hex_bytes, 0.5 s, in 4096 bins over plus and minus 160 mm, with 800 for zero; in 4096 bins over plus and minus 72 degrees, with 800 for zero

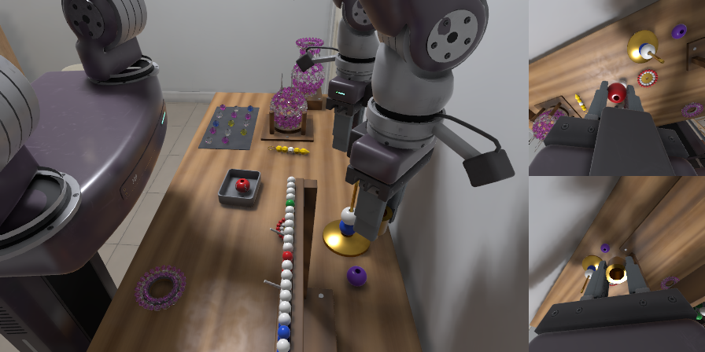R 130 295 285, -1 100 0, -72 0 -70, 31. L 143 325 518, 0 100 0, -61 0 -79, 32. Base. Camera 501, -1 62 78, 100 2 0

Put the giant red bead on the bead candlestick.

805802802800800800C52A8FAE38177FE80080CC56800800800
